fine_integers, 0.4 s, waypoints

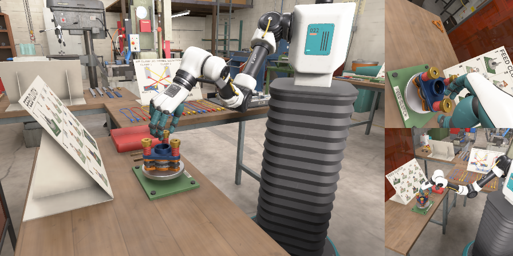R 561 -381 127, -5 -26 -96, 98 -19 0, 39, tips 15 20 125, 23 74 126, 6 74 125, -10 40 66, -22 40 59. Base. Camera 1155 -40 373, -87 -37 -33, -40 92 1
56098,-38112,12657,22764,18868,-3140,3901,1538,1963,12466,2337,7372,12586,582,7357,12549,-991,3988,6574,-2183,3952,5893,0,0,0

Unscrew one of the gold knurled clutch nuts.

56055,-38246,12720,24078,20112,-70,3856,1527,2005,12485,2334,7366,12588,584,7348,12551,-1003,3993,6502,-2161,3956,5902,1,1,1
